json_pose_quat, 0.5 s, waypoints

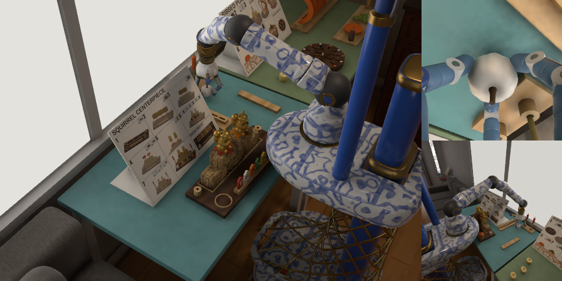R 604 -127 44, 0 0 -100, 99 11 0, 43, tips 0 -29 146, 26 14 146, -26 15 146. Base. Camera -292 1207 1320, 40 -60 -70, -84 -55 -1
{"arm": {"position": [0.604, -0.127, 0.044], "rotation": [0.000, -0.667, -0.745, 0.001], "gripper": 0.043, "thumb": [0.000, -0.029, 0.146], "index": [0.026, 0.014, 0.146], "middle": [-0.026, 0.015, 0.146]}, "base": [0.000, 0.000, 0.000]}

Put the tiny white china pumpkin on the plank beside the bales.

{"arm": {"position": [0.520, -0.077, 0.158], "rotation": [-0.008, -0.649, -0.760, -0.040], "gripper": 0.028, "thumb": [0.000, -0.015, 0.141], "index": [0.008, 0.004, 0.138], "middle": [-0.008, 0.005, 0.138]}}
